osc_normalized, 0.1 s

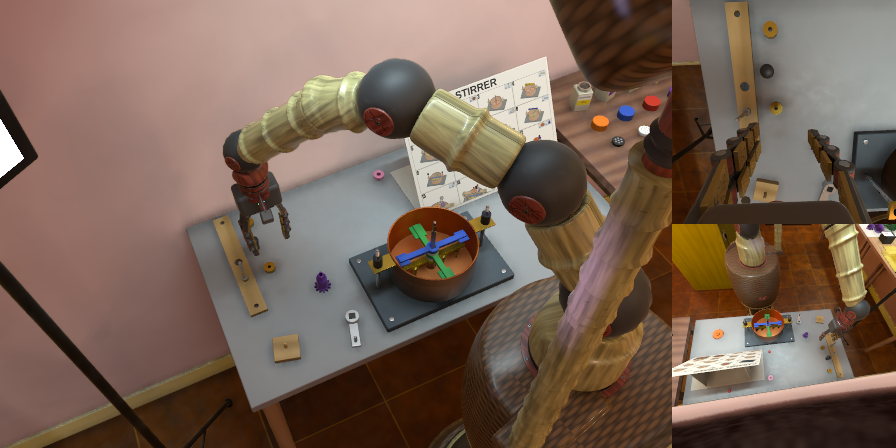R 657 261 947, -2 -1 -100, -21 -98 1, 65. Camera -149 565 2067, 52 -31 -79, -59 -81 -7

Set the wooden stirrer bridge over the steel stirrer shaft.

[0.103, 0.088, -0.052, 0.000, 0.000, 0.000, 0.01]
